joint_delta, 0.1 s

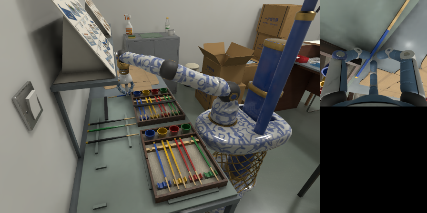R joints 5 66 -71 57 57 85 29, 566 -337 21, 0 -7 -100, 5 -100 7, 18, tips 0 -17 132, 15 9 133, -15 9 133. Torso joints 418. Base. Camera 608 693 569, -21 -81 -54, -97 25 0

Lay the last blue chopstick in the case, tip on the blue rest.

R498503503506501493498501t500499500i500500500m500500500
